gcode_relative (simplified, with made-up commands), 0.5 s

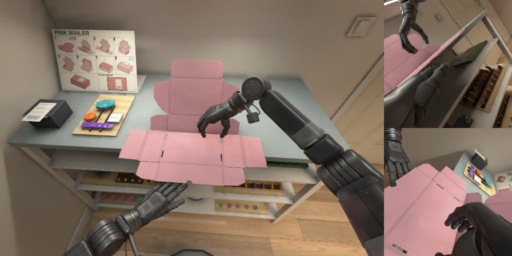R 511 -62 928, -1 1 -100, 5 100 1, 51, tips 15 17 125, 21 82 126, 4 85 125, -13 85 122, -27 87 109. L 300 93 774, 34 -31 -89, -66 59 -46, 29, tips 56 -104 74, 27 -143 97, 4 -153 102, -17 -145 97, -40 -121 88. Base. Head 2 45. Camera 84 4 1408, 69 3 -72, 4 -100 0

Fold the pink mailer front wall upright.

T1 G91 G1 X3.1 Y11.6 Z-55.5 A-0.8 B-0.1 C1.0 S59.7
T1 M100 (thumb) 0.0 -7.4 0.6
T1 M100 (index) 0.0 2.5 -0.1
T1 M100 (middle) -0.5 0.6 -0.1
T2 G91 G1 X-1.2 Y0.0 Z4.0 A0.0 B0.0 C0.0 S28.7
